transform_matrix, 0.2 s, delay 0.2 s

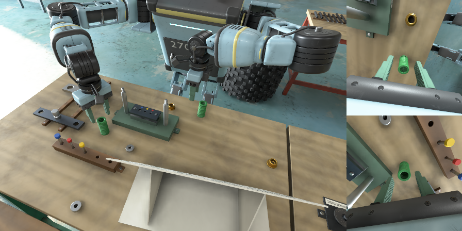R 542 -205 98, 0 0 -100, 92 -38 0, 50. L 307 79 115, 0 0 -100, -100 0 0, 50. Base. Camera 931 205 617, -67 -22 -71, -35 94 4
right matrix: 0.384 0.923 0.002 0.542 0.923 -0.384 -0.002 -0.205 -0.001 0.003 -1.000 0.098; gripper: 0.050
left matrix: -0.003 -1.000 0.004 0.307 -1.000 0.003 -0.004 0.079 0.004 -0.004 -1.000 0.115; gripper: 0.050
base: 0.000 0.000 0.000

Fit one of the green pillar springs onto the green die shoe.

right matrix: 0.384 0.923 0.001 0.542 0.923 -0.384 -0.002 -0.205 -0.001 0.001 -1.000 0.099
left matrix: -0.002 -1.000 0.000 0.300 -1.000 0.002 0.001 0.123 -0.001 0.000 -1.000 0.098
